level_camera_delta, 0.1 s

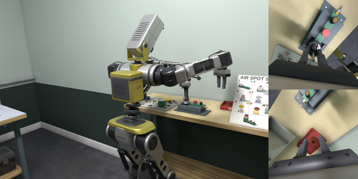R 570 379 1509, 0 100 0, -36 0 93, 37. L 338 447 1538, 0 100 0, -34 0 -94, 28. Base. Camera 536, -1 23 97, 100 6 0

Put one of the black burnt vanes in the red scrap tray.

R501500501500500500497 L500500500500491500498 B500500500
